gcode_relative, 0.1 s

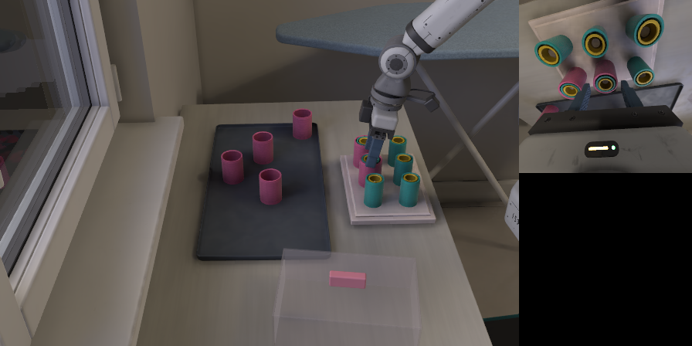R 449 -175 99, 17 -5 -98, 25 97 0, 56. Camera 796 889 821, -8 -82 -57, -99 13 -4

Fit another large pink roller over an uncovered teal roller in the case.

G91 G1 X16.6 Y-5.2 Z9.6 A0.0 B0.0 C-0.5 S56.3
